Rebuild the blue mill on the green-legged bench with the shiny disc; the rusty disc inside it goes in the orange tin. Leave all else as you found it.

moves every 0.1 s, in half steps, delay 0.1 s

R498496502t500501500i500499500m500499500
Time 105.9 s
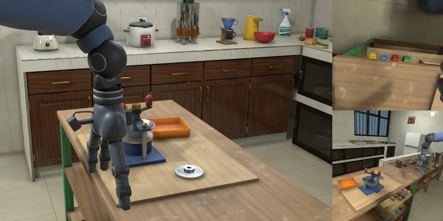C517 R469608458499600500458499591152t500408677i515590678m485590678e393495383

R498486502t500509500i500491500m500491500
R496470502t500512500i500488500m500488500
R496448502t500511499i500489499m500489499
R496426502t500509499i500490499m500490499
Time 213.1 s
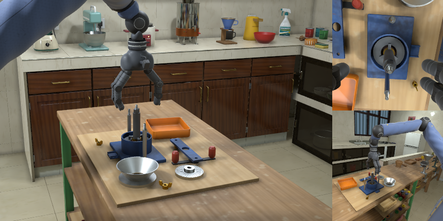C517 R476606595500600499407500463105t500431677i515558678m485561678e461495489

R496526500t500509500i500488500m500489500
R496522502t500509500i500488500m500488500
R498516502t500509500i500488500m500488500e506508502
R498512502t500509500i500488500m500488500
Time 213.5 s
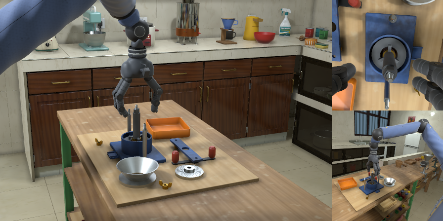C517 R476612595500600499407500463084t500441677i515546678m485549678e463498489

R496508502t500509500i500488500m500488500
R496510500t500511500i500488500m500488500
R498510500t500512500i500488500m500487500
Rt500512500i500488500m500487500
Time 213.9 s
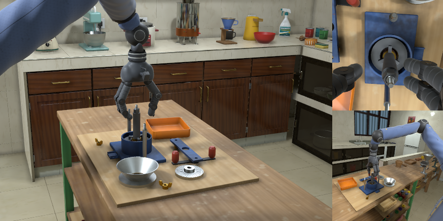C517 R476615595500600499407500463055t500454677i515530678m485533678e463499490

Rt500512500i500488500m500487500
Rt500512500i500489500m500487500
Rt500512500i500495500m500494500
Rt500512500i500501500m500494500
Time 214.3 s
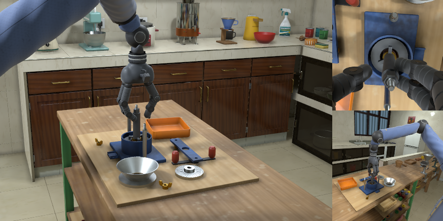C517 R476615595500600499407500463027t500469677i515518679m485519679e464499490

Rt500513500m500499499
Rt500501499i500497499m500496498
Rt500503498i500491498m500492497
Rt500507495i500487496m500487495
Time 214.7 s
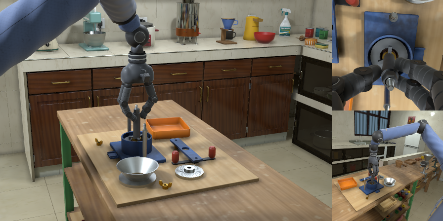C517 R476615595500600499407500463017t500479676i515518678m485518679e464499490

Rt500511495i500486495m500486495
Rt500512495i500486495m500486495
R500494502t500513494i500486494m500485494
R500484502
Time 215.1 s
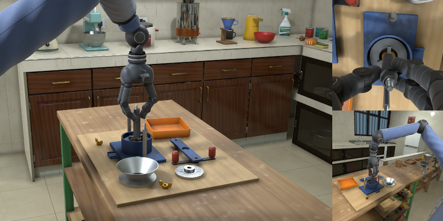C517 R476615595500600499407499463012t500480675i515515678m485515678e464499490

R500468502t500513495
R498438502
R498410502
R500392502e460450493
